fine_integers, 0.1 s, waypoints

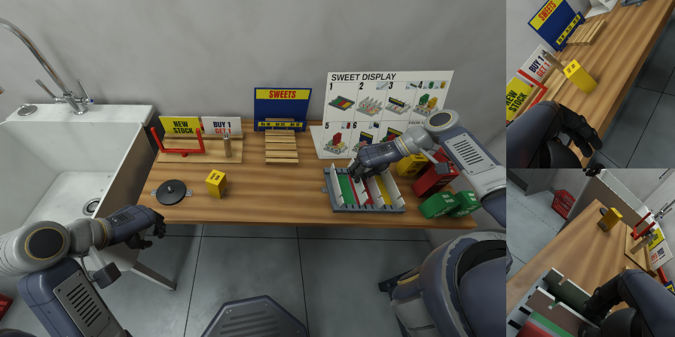R 438 -405 75, 2 10 -99, 17 98 10, 0, tips 15 40 125, 24 55 125, 6 55 125, -10 43 56, -22 42 51. L 332 199 102, 1 0 -100, -77 64 0, 14, tips 15 -32 124, 24 -61 126, 7 -60 125, -10 -40 66, -22 -40 59. Base. Camera 107 -14 615, 61 -10 -78, -16 -99 0
43815,-40501,7533,2757,31148,1636,0,1493,4030,12450,2361,5472,12542,648,5487,12520,-986,4313,5560,-2158,4151,5112,33224,19932,10170,-13235,28440,-36,1355,1464,-3235,12416,2355,-6137,12584,659,-6043,12494,-988,-4007,6555,-2167,-3957,5933,0,0,0

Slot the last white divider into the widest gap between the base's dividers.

43815,-40501,6733,2726,31131,1619,0,1634,5293,11989,2256,4828,12280,566,4952,12250,-1000,4345,5536,-2116,4149,5114,33247,20009,10146,-13235,28440,-41,1358,1468,-3233,12413,2352,-6141,12583,662,-6047,12491,-990,-3977,6508,-2147,-3957,5935,8,-75,-3
